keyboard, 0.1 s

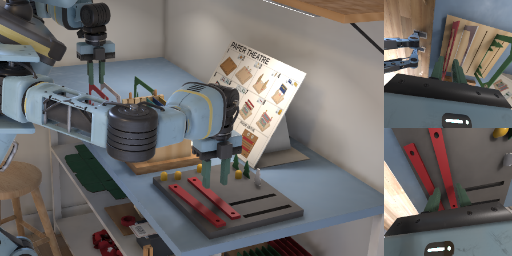R 77 685 1403, -1 100 0, 89 1 46, 38. L -285 606 1943, -1 100 0, 90 1 43, 22. Base. Camera 1535, 1 36 93, 100 -3 0

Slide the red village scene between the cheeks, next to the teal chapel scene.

L> f2
